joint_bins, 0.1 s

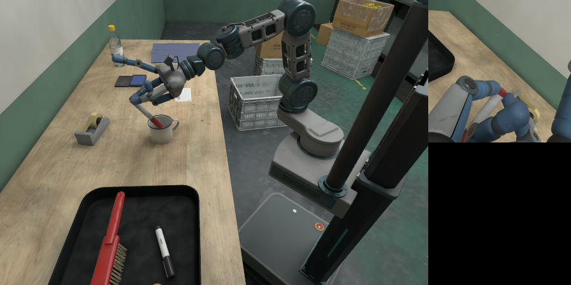R joints 18 -73 10 108 -12 -6 98, 494 470 1107, 35 87 -36, 87 -45 -23, 11, tips 0 -12 157, 124 0 138, 0 18 161, 24 0 99. Torso joints 537. Camera -102 816 1507, 48 -58 -65, -75 -66 3

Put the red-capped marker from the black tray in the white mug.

131 129 128 131 131 122 123 0 128 128 128 128 128 128 128 128 128 128 128 128 128
